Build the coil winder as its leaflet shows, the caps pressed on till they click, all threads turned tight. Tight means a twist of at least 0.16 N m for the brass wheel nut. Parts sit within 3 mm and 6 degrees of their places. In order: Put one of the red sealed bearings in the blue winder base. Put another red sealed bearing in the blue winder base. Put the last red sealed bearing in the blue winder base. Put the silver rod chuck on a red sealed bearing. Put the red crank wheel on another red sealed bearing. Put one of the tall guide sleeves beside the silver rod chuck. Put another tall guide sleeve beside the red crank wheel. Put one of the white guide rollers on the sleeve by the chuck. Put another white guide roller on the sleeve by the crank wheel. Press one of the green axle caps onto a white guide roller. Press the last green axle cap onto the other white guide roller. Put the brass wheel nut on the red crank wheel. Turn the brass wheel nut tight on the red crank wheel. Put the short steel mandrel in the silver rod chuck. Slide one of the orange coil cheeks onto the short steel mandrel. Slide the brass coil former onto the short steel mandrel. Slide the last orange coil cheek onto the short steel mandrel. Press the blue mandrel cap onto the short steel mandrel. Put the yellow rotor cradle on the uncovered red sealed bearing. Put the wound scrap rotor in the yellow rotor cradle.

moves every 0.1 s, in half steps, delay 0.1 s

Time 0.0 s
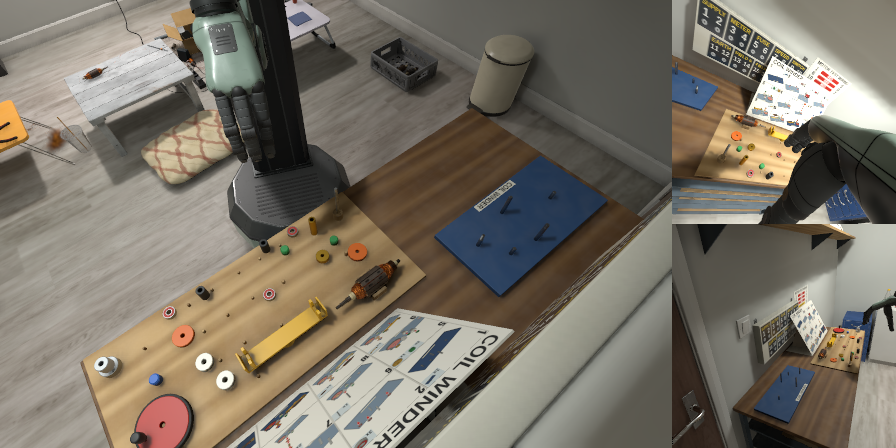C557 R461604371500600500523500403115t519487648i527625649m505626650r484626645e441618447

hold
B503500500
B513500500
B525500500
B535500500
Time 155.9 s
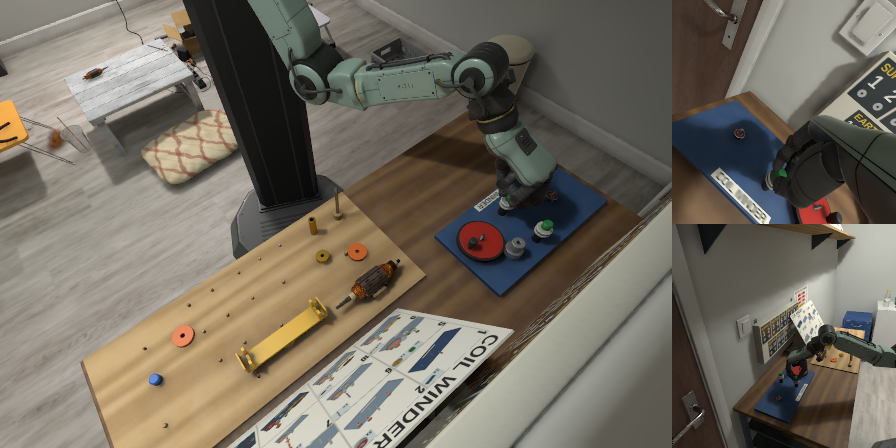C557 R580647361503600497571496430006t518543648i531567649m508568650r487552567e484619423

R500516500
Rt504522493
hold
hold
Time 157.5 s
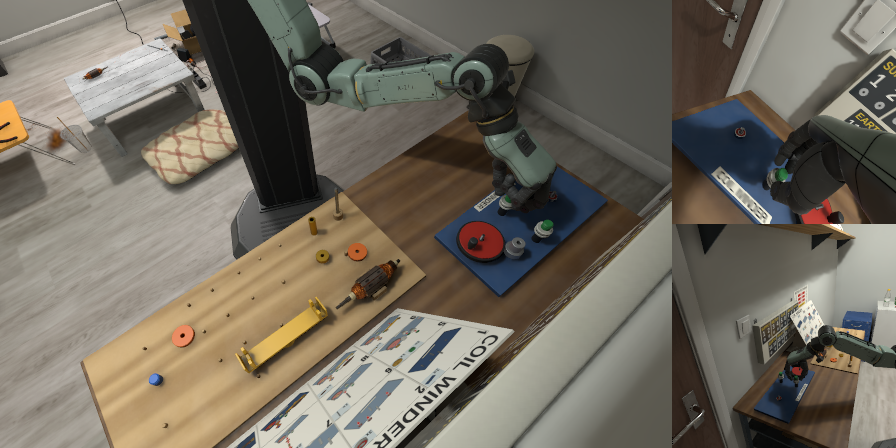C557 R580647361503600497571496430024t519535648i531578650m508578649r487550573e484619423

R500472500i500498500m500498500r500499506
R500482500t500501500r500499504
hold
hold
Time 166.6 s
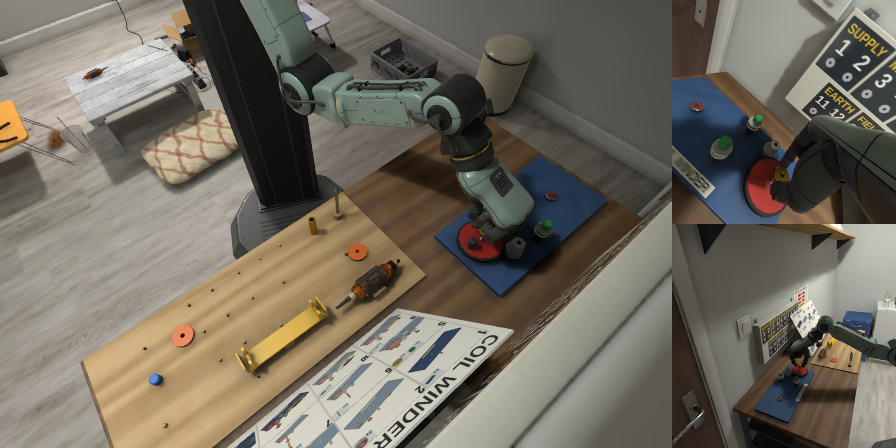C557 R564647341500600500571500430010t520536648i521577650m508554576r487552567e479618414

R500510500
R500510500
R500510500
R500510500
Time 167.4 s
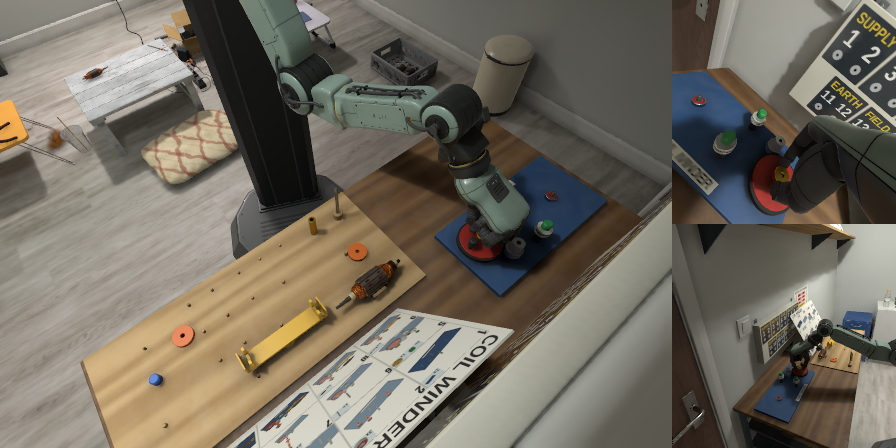C557 R564651341500600500571500430011t520535648i521577650m508554576r487552567e479619415

Rt500499500i500501500m500500502r500499502
Rt499496500i500505500m500500503r500499503
Rt495497500i504504500m500500503
Rt489500500i511500500m500500503r500500502
Rt484506500i515494500r500500502
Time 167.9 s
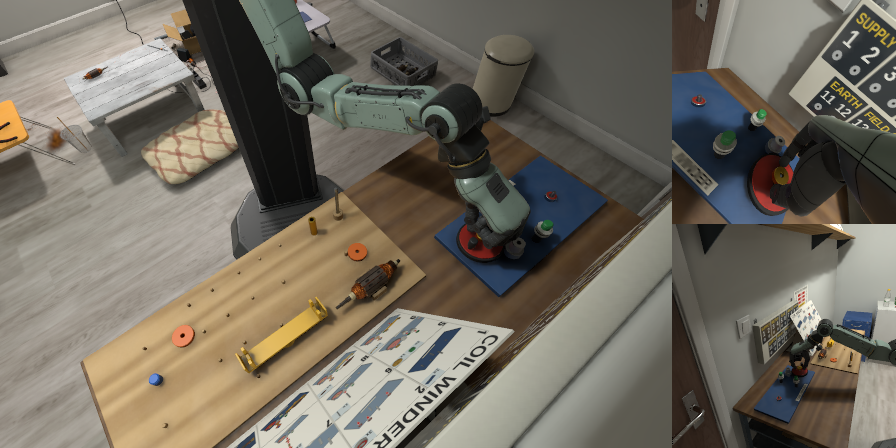C557 R564651341500600500571500430016t516532648i523581650m508554579r487551570e479619415

Rt486509500i514491500m500500502
Rt493509500i506492500m500500502r500500502
Rt502509500i499492499
Rt507510499i494491498
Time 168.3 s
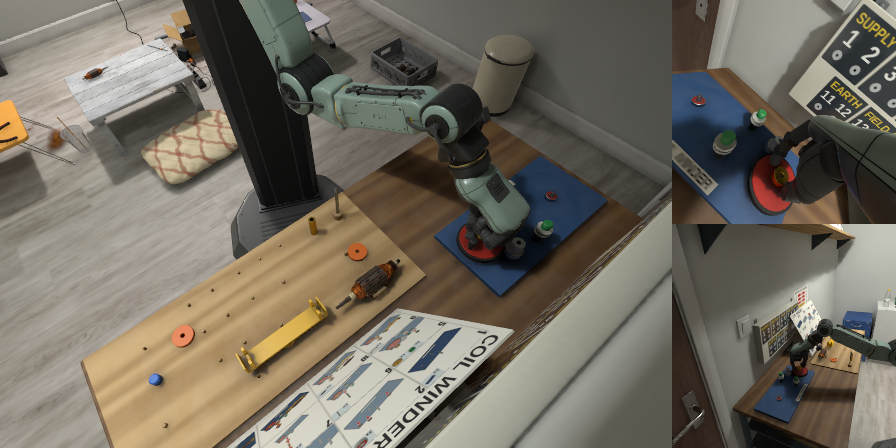C557 R564651341500600500571500430003t501541649i538572650m508554582r487551572e479619415

Rt509506499m500500501
Rr500499501
Rt508504499i496496498
Rt509504499i495496498m500500501
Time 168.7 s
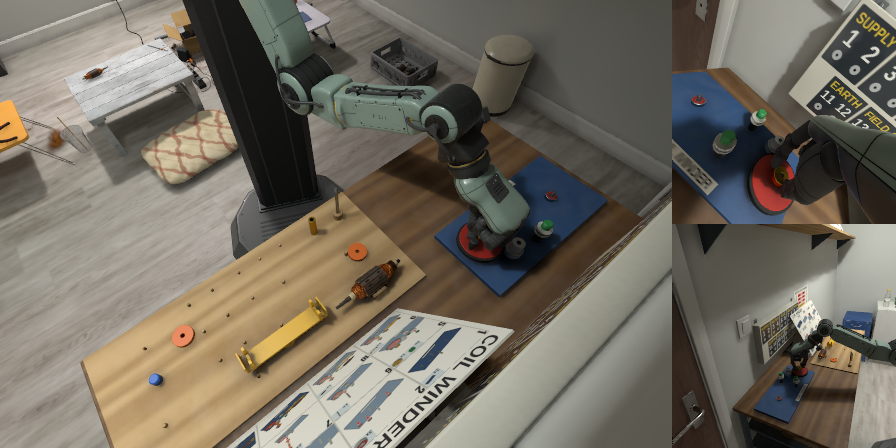C557 R564651341500600500571500430001t504542648i535570650m508554583r487550573e479619415

Rt511504499i494497498
Rt512505499i493496498
Rt512506499i493495498
Rt512507498i494494498
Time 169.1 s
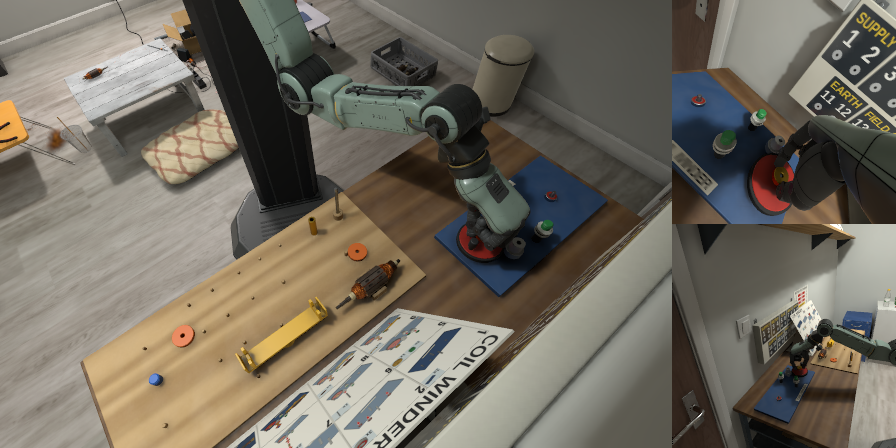C557 R564651341500600500571500430008t510537649i528575650m508554584r487550574e479619415

Rt510509498i495493498
Rt506500499i496501499
Rt503498499i498503499
Rt502496499i500505499
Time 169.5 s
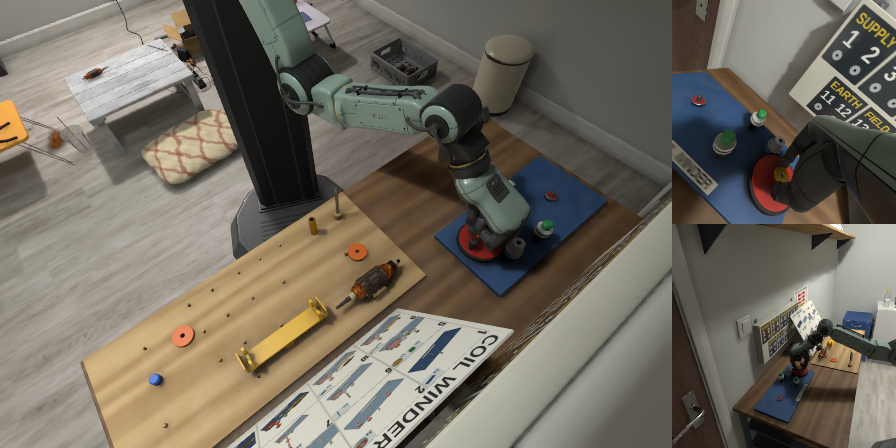C557 R564651341500600500571500430011t518535649i521577650m508554584r487550574e479619415

Rt498497500i502504500
Rt491500500i508501500r500500501
Rt486505500i514496500
Rt485509500i515492500
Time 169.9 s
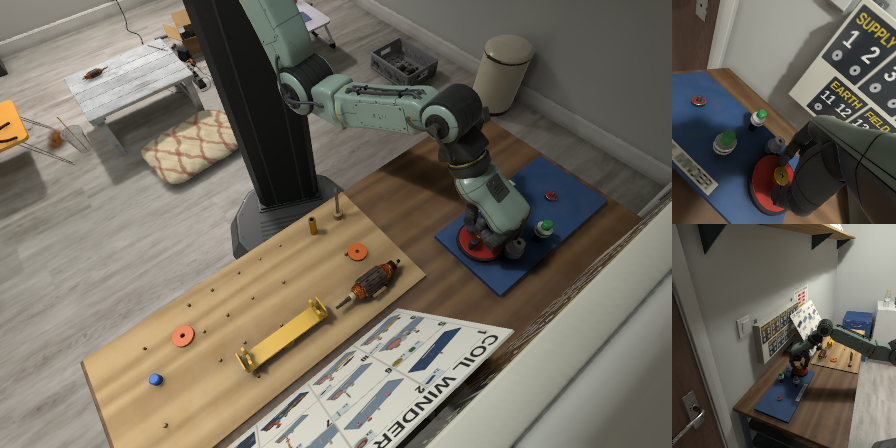C557 R564651341500600500571500430016t513532648i527581650m508554584r487550574e479619415

Rt490509500i509491500
Rt498509500i501491500
Rt505509500i496491499
Rt508509499i495491498
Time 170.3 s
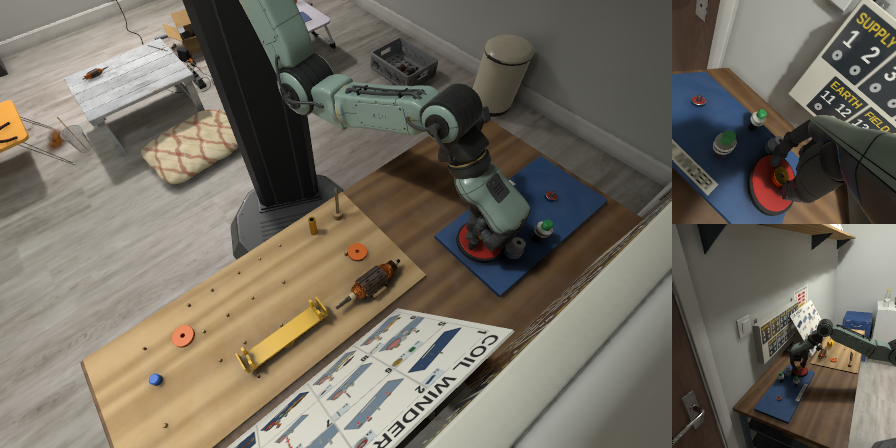C557 R564651341500600500571500430001t502542648i537570650m508554584r487550574e479619415

Rt508506500i496495499
Rt509505499i496496498
Rt509504499i495496498
Rt510504499i494497498
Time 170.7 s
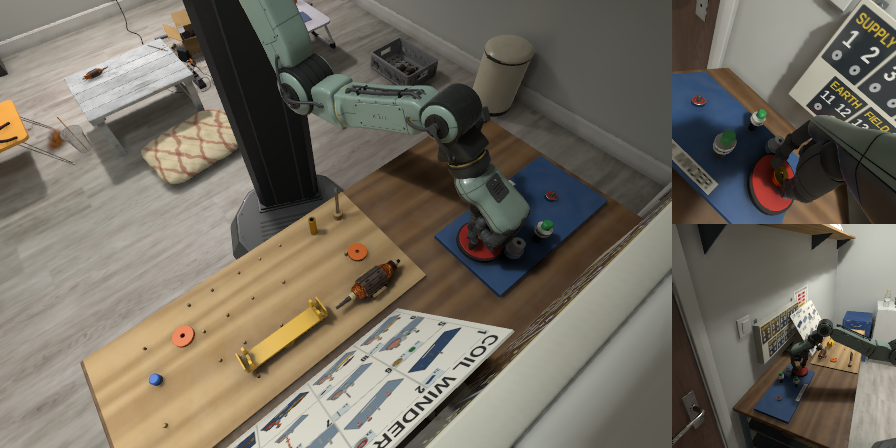C557 R564651341500600500571500430001t505541649i534570650m508554584r487550574e479619415

Rt511505499i493496498
Rt512505498i493496498
Rt512507498i494495498
Rt511508497i495493497
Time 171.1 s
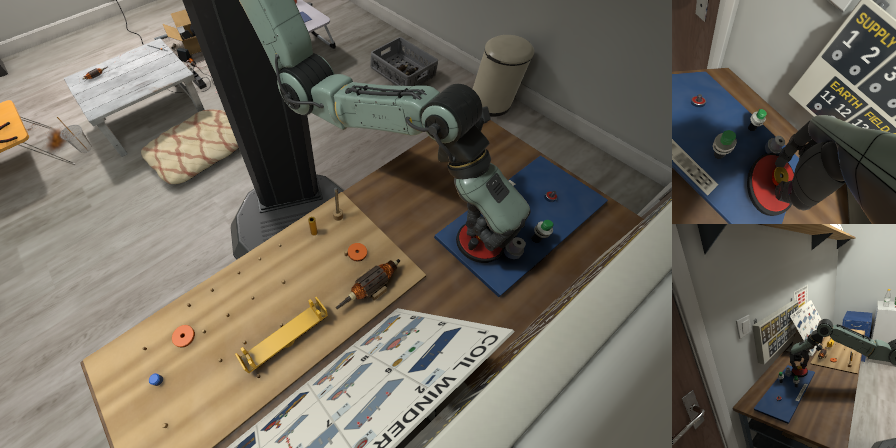C557 R564651341500600500571500430009t512536649i526575650m508554584r487550574e479619415

Rt509509497
Rt504499500i497502500
Rt502496500i499505500
Rt500496500i500505500
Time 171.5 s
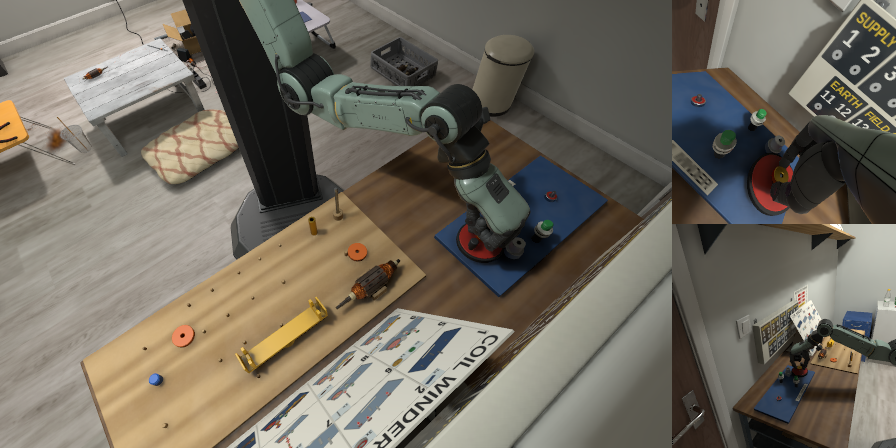C557 R564651341500600500571500430012t518534649i521578650m508554584r487550574e479619415

Rt495498500i506502500
Rt488502500i512498500
Rt484507500i515493500
Rt486509500i512492500
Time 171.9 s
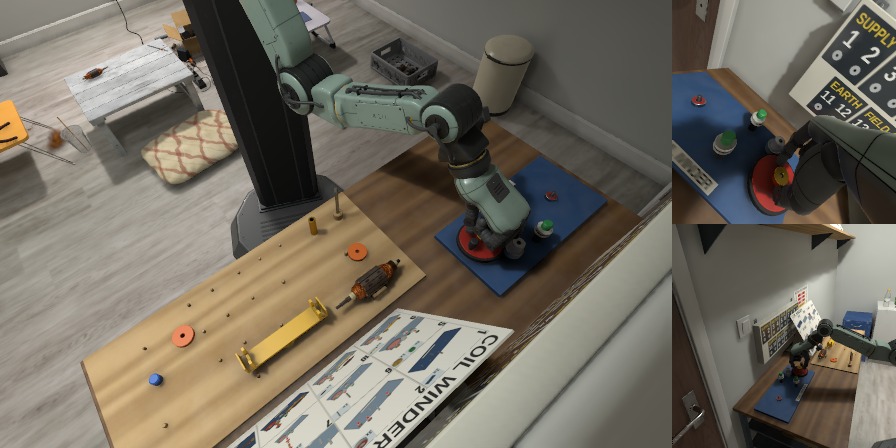C557 R564651341500600500571500430015t510533649i530580650m508554584r487550574e479619415

Rt495509499i505492499
Rt504510499i498491498
Rt508510499i494490498
Rt509506500i495494499
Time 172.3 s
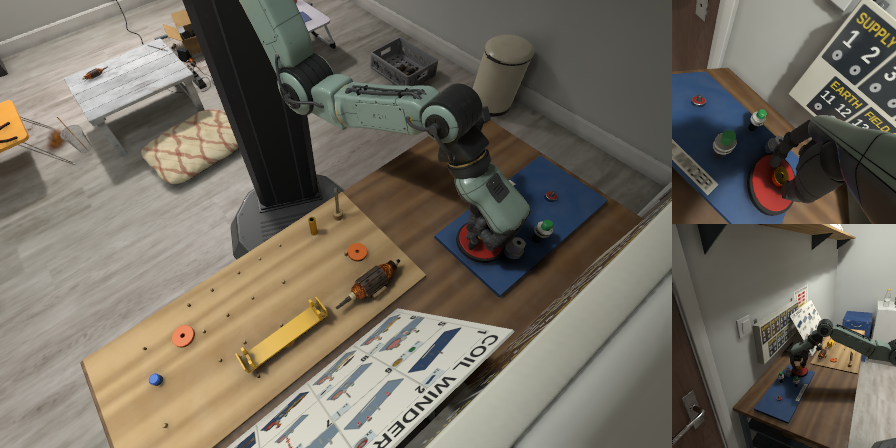C557 R564651341500600500571500430000t502542648i537569649m508554584r487550574e479619415

hold
Rt509504499i496496498
Rt510505499i495497498
Rt511505499i493497498
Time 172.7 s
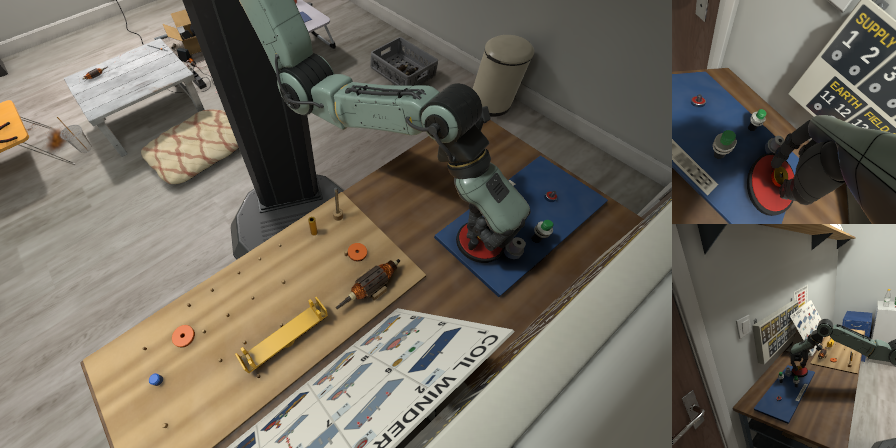C557 R564651341500600500571500430002t505540648i534570650m508554584r487550574e479619415

Rt512505498i493496498
Rt512506498i493495498
Rt511507498i494494498
Rt510509498i496493498
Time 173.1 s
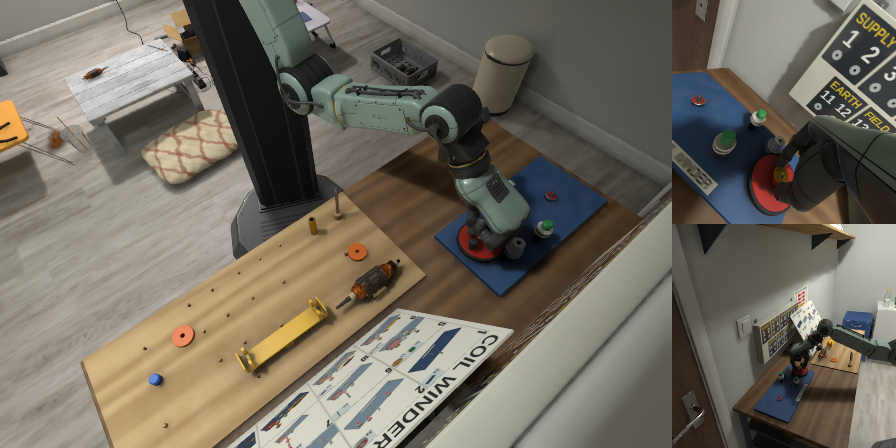C557 R564651341500600500571500430009t514536649i525575650m508554584r487550574e479619415

Rt505500500i497501500
Rt503498499i499504499
Rt501496499i499505499
Rt497497500i503503500
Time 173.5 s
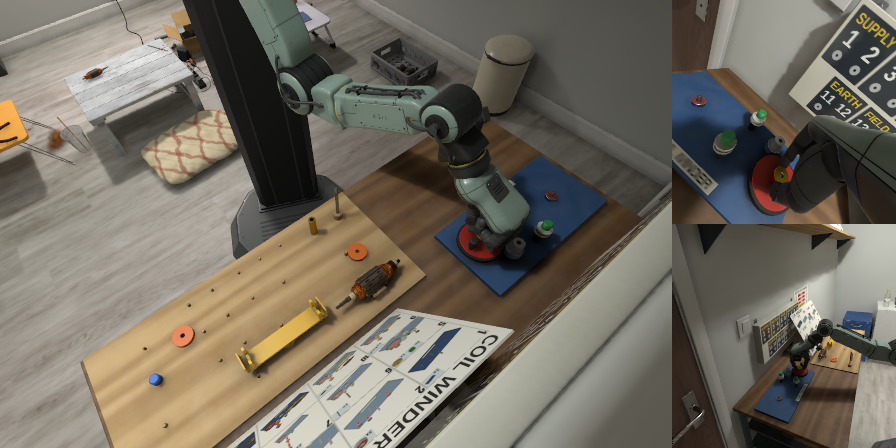C557 R564651341500600500571500430013t519533648i521579650m508554584r487550574e479619415

Rt490500500i509500501
Rt485505500i515495500
Rt485509500i514492500
Rt492509500i508492500
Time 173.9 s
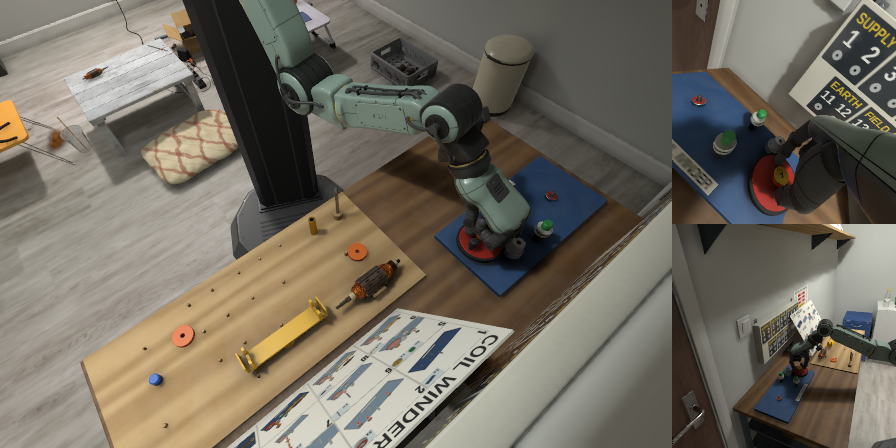C557 R564651341500600500571500430012t506534648i534578650m508554584r487550574e479619415

Rt500509499i500492499
Rt506510499i495490498
Rt508509499i494491498
R500500500t508506500i496495499
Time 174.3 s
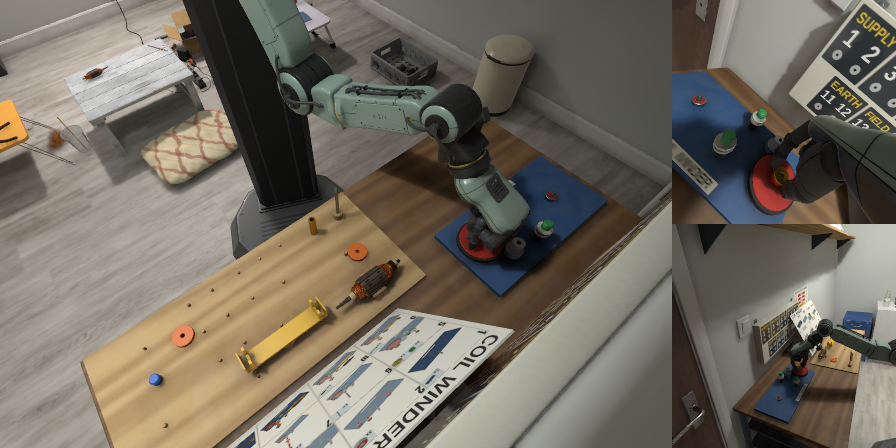C557 R564651341500600500571500430000t503542648i536569650m508554584r487550574e479619415

Rt509505500i496496498
Rt510504499i495496498
Rt511504499i494496498
Rt511505498i493496497
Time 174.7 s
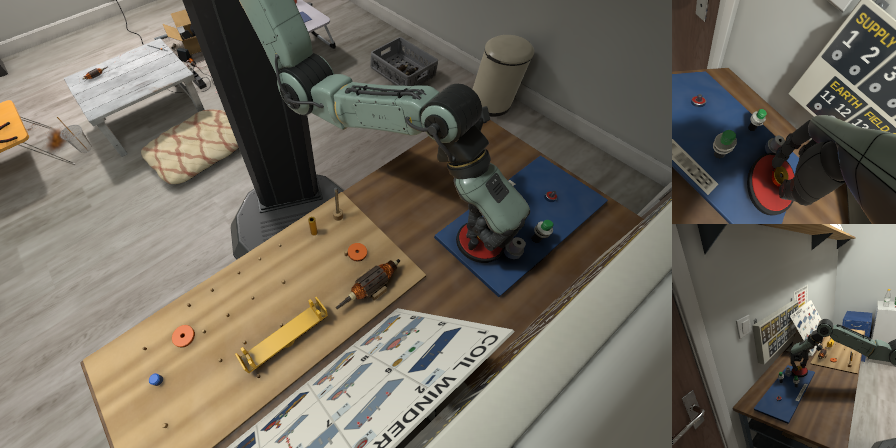C557 R564651341500600500571500430004t506540649i533572650m508554584r487550574e478619415

Rt512506498i493495497
Rt512507498i494494498
Rt510508498i495493498
Rt508509498
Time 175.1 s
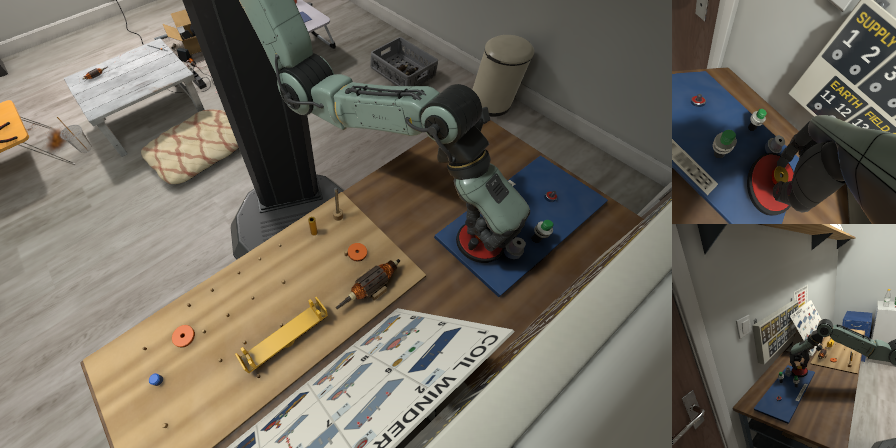C557 R564651341500600500571500430010t516536649i524576650m508554584r487550574e478619415

Rt503498500i498502500
Rt501496499i499505500
Rt499496499i501505500
Rt493499500i507502500
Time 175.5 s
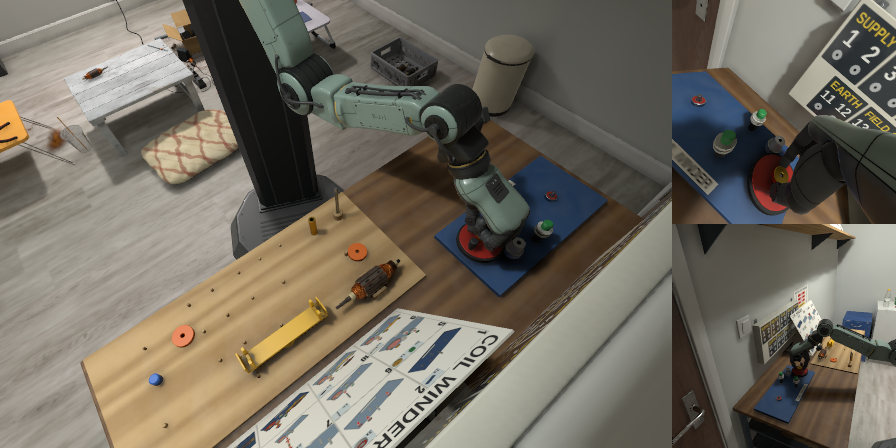C557 R564651341500600500571500430015t519533648i521580650m508554584r487550574e478619415

Rt487503500i513497500
Rt484508500i515492500
Rt489509500i511491500
Rt497509500i503492499
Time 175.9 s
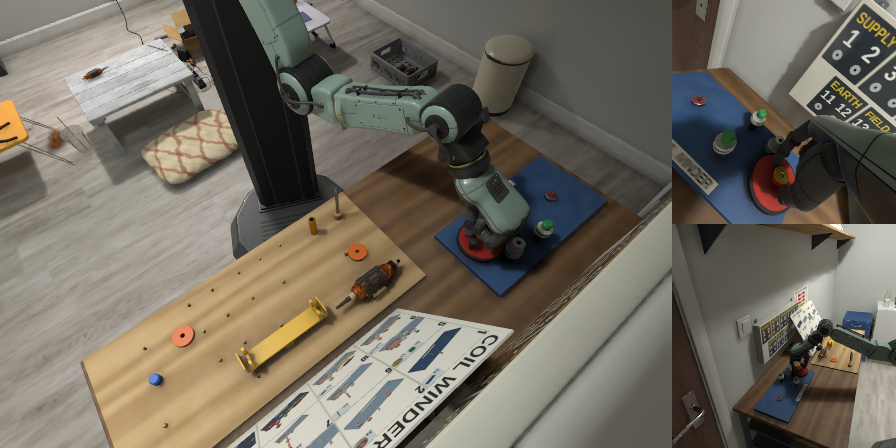C557 R564651341500600500571500430009t503536648i536576650m508554584r487550574e479619415

Rt505509499i497491498
Rt508509499i494491498
Rt508506500i495494499
Rt508505500i496495499
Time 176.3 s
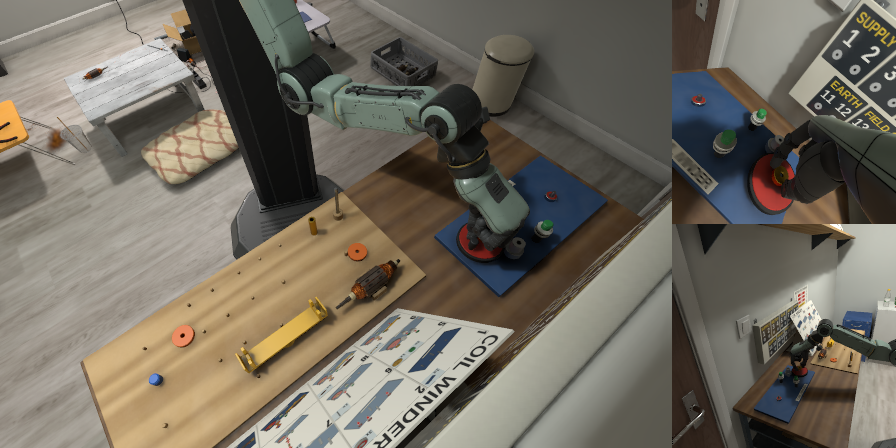C557 R564651341500600500571500430000t503543648i536569650m508554584r487550574e478619415

Rt509505499i496496498
Rt510505499i495496498
Rt511505498i493496497
Rt512505498i493496497
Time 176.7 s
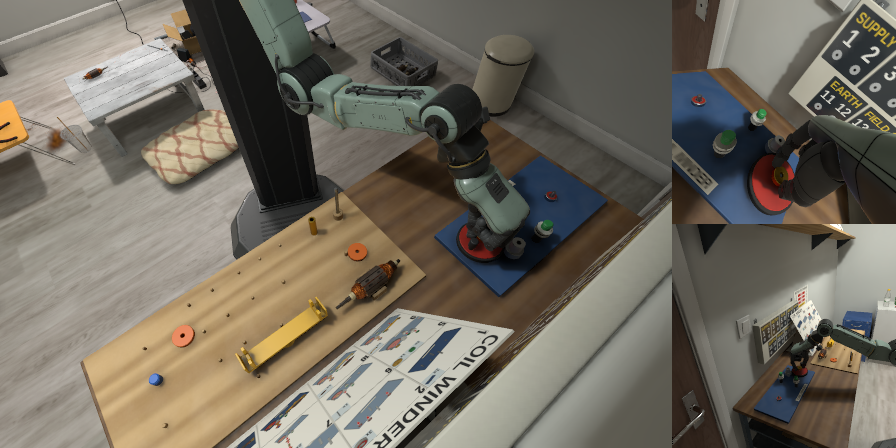C557 R564651341500600500571500430004t507539649i532572650m508554584r487550574e478619415

Rt512506498i493495498
Rt511508498i494494498
Rt509509498
Rt504499500i497501500
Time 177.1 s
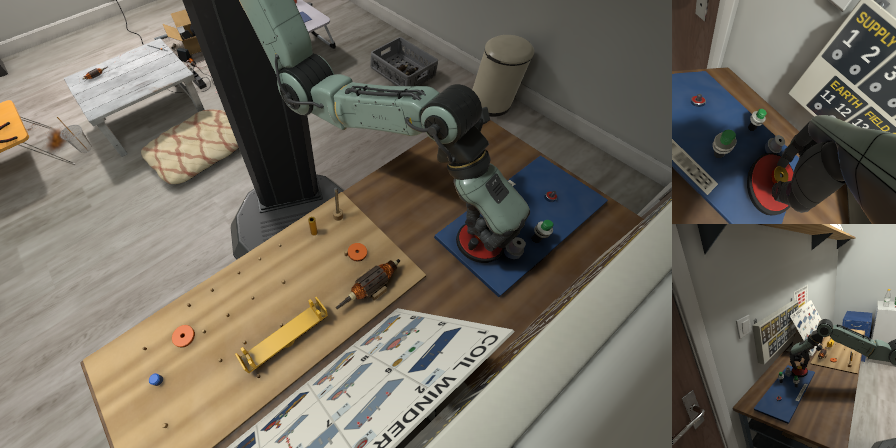C557 R564651341500600500571500430010t517536649i522577650m508554584r487550574e478619415

Rt502496500i499504500
Ri500505500
Rt496498499i504503499
Rt489501500i511499500
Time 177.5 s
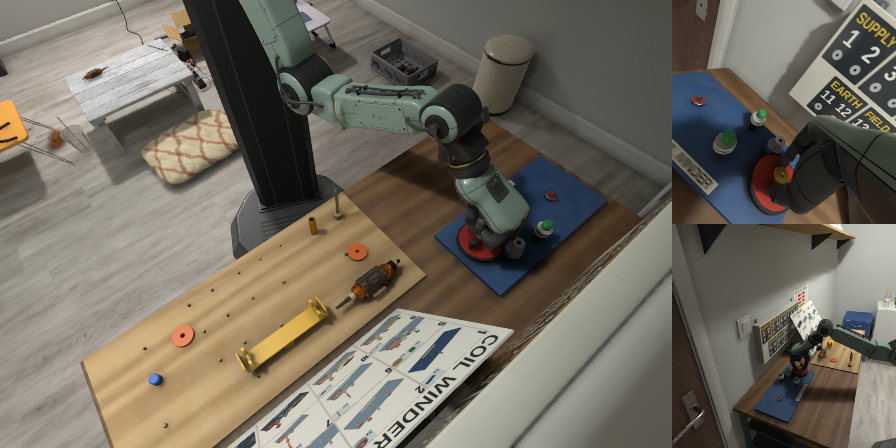C557 R564651341500600500571500430016t519532649i521581650m508554584r487550574e479619415

Rt484506500i515494500
Rt485509500i513491500
Rt493509499i506492499
Rt502509499i499492499
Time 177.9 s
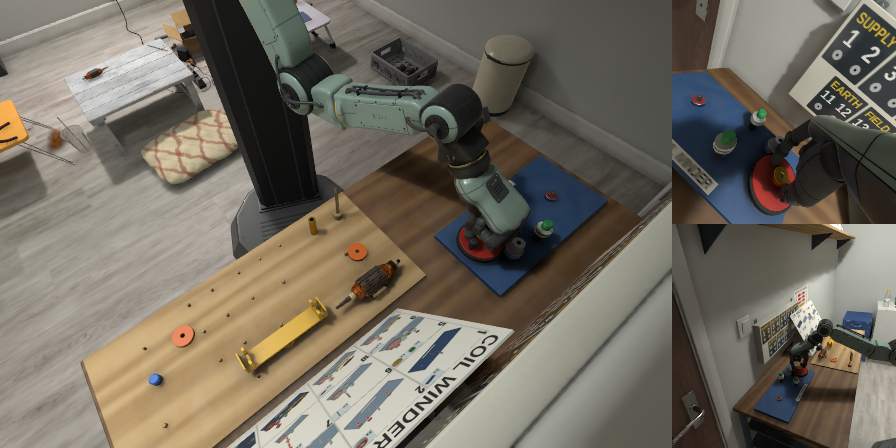C557 R564651341500600500571500430006t501538649i538574650m508554584r487550574e479619415

R500500500t508509499i495491498
Rt509506500i495493499
Ri496495499
Rt509504500i496496499
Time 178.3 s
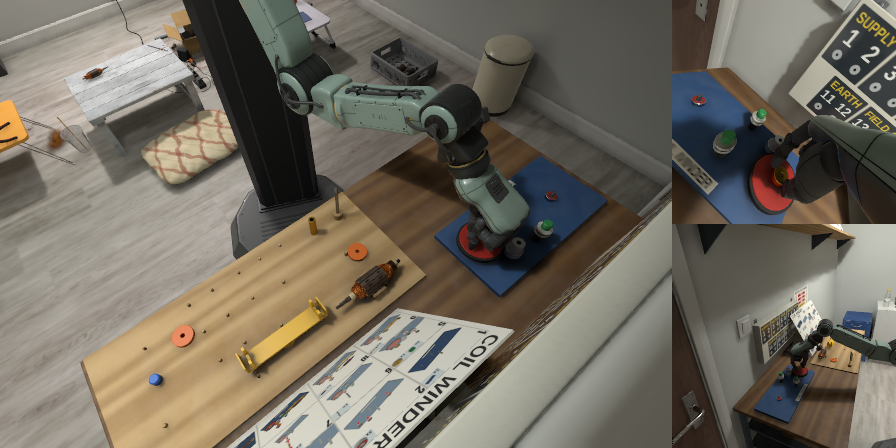C557 R564651341500600500571500430000t504542648i536569650m508554584r487550574e479619415

Rt510505499i495496498
Rt511505499i494496498
Rt511505498i493496497
Rt512506498i493495498
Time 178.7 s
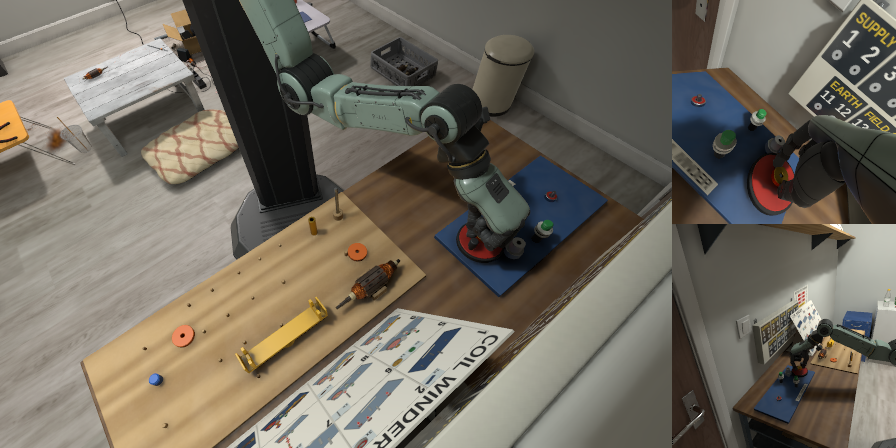C557 R564651341500600500571500430006t508538649i531573650m508554584r487550574e479619415

Rt511507498i493494498
Rt510508498i495493498
Rt505500499i496501499
Rt503498499i498503499
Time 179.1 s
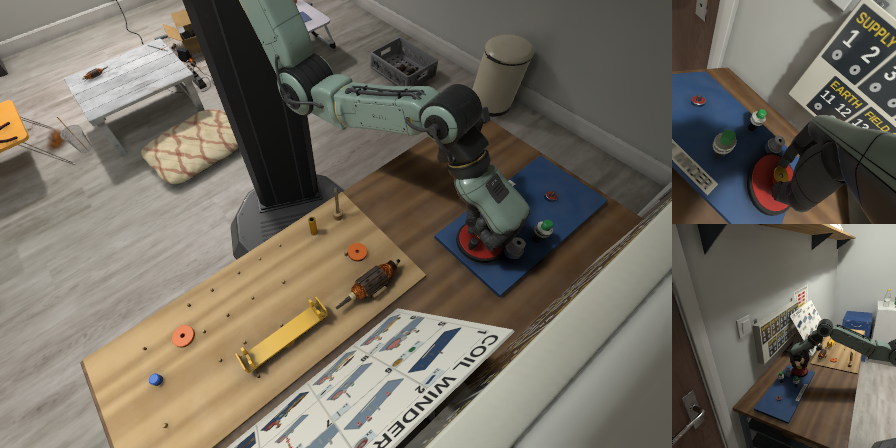C557 R564651341500600500571500430011t517535649i521577650m508554584r487550574e479619415

Rt502496500i500505500
Rt499497500i503504500
Rt492499500i508501500
Rt485504500i513496500
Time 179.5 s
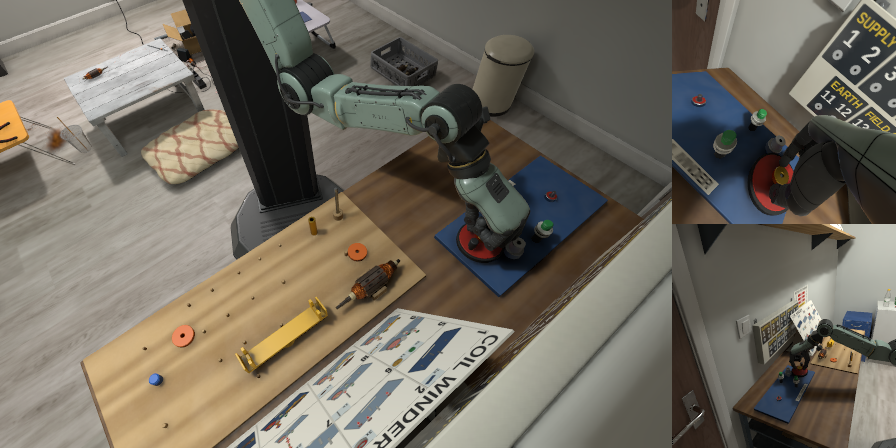C557 R564651341500600500571500430017t518532648i523581650m508554584r487550574e479619415

Rt484508500i514492500
Rt490509500i509491500
Rt499509499i502491499
Rt505510499i496491498
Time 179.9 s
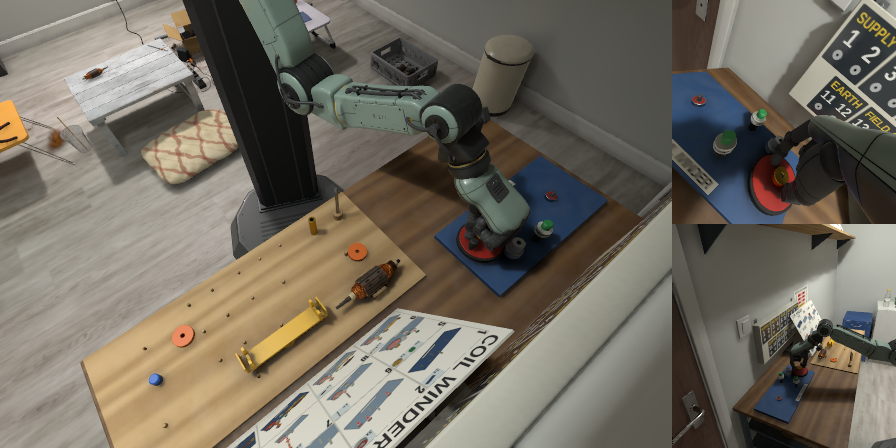C557 R564651341500600500571500430004t501539649i538573650m508554584r487550574e479619415

Rt508509499i495491498
Rt508506500i496495499
Rt509505500i496496499
Rt509504499i495496498
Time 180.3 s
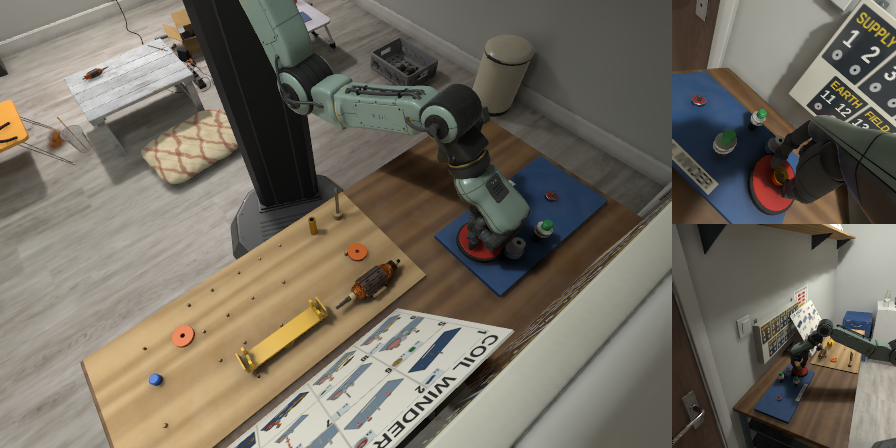C557 R564651341500600500571500430000t504542648i535569650m508554584r487550574e479619415

Rt510504499i494496498
Rt511505498i493496497
Rt512506498i493496497
Rt512507498i494495498
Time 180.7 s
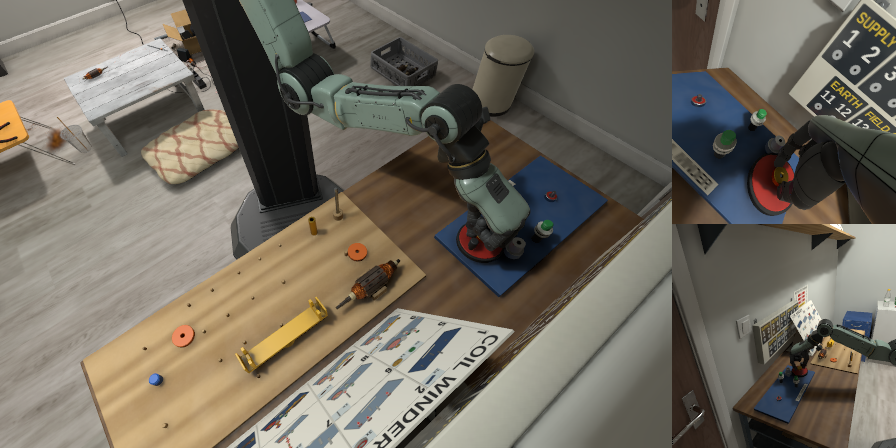C557 R564651341500600500571500430007t510537648i529574650m508554584r487550574e479619415

Rt511508498i495493498
hold
Rt504499500i498502500
Rt502496500i499504500
